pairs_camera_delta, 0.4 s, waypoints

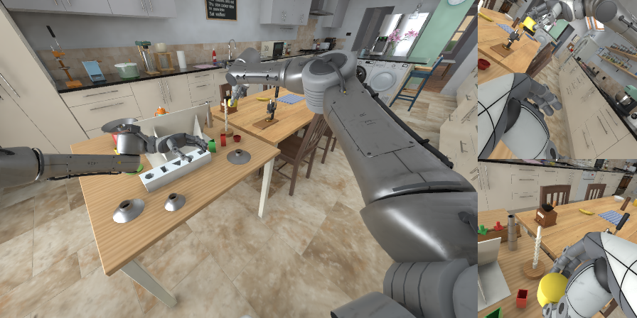R -29 -292 805, -36 68 64, 23 -60 77, 39, tips 14 22 134, 26 77 135, 7 78 135, -11 46 60. L -157 -28 590, 85 48 -20, -47 55 -69, 72, tips 11 -7 134, 25 -95 136, 7 -94 135, -11 -95 131. Base. Head -17 38. Camera 1358, 0 -78 -62

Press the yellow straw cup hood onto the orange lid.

R: position x=-1 y=+0 z=+0 rotation rx=+0.0 ry=+0.1 rz=-0.1 grip=-15 thumb thumb_x=+3 thumb_y=+31 thumb_z=-9 index index_x=-2 index_y=-16 index_z=-4 middle middle_x=+0 middle_y=-16 middle_z=-5 ring ring_x=+0 ring_y=+0 ring_z=+0 | L: position x=-1 y=+0 z=+0 thumb thumb_x=+0 thumb_y=+1 thumb_z=+0 index index_x=+0 index_y=+0 index_z=+0 middle middle_x=+0 middle_y=+0 middle_z=+0 ring ring_x=+0 ring_y=+0 ring_z=+0 | base forward=-26 left=+120 turn_left=-4.4 | head pan=+0.1 tilt=+0.1
